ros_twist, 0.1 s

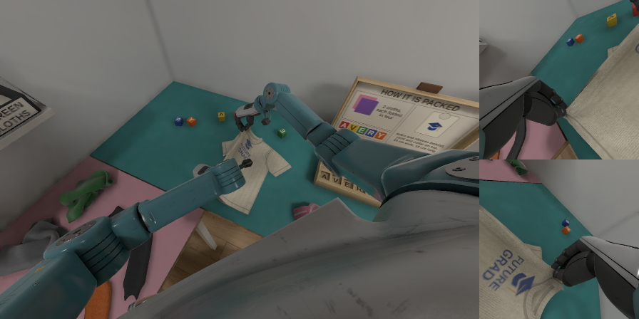R 584 -290 866, 0 0 -100, 79 62 0, 0, tips 12 45 122, 22 54 125, 3 56 125. L 403 -61 866, 0 0 -100, -88 -47 0, 0, tips 16 -47 122, 22 -59 126, 4 -48 121. Base. Head -26 56. Camera 109 -32 1426, 50 -25 -83, -44 -90 0

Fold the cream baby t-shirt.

right_twist: {linear: {x: -0.022, y: -0.031, z: 0.105}, angular: {x: -0.01, y: -0.01, z: -0.06}}
right_gripper: {position: 0.000}
right_thumb: {thumb_x: 0.000, thumb_y: 0.000, thumb_z: 0.000}
right_index: {index_x: 0.000, index_y: 0.000, index_z: 0.000}
right_middle: {middle_x: 0.000, middle_y: 0.000, middle_z: 0.000}
left_twist: {linear: {x: -0.009, y: -0.018, z: 0.110}, angular: {x: 0.03, y: 0.05, z: -0.14}}
left_gripper: {position: 0.000}
left_thumb: {thumb_x: 0.000, thumb_y: 0.000, thumb_z: 0.000}
left_index: {index_x: -0.002, index_y: 0.014, index_z: -0.009}
left_middle: {middle_x: 0.000, middle_y: 0.000, middle_z: 0.000}
cmd_vel: {linear: {x: 0.000, y: 0.000}, angular: {z: 0.00}}
head: {pan: 0.00, tilt: 0.00}
